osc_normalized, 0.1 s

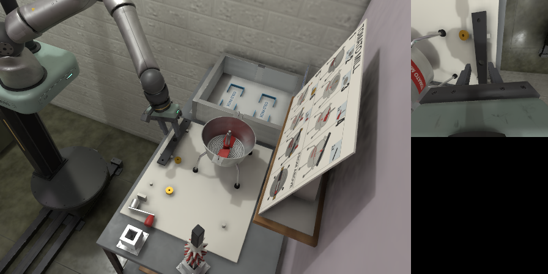R 645 34 76, 28 -1 -96, -96 -2 -28, 40. Base. Camera 965 -589 918, -18 60 -78, 93 37 7

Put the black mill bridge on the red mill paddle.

[0.000, -0.003, -0.002, 0.000, 0.000, 0.000, 0.28, 0.000, 0.000, 0.000]
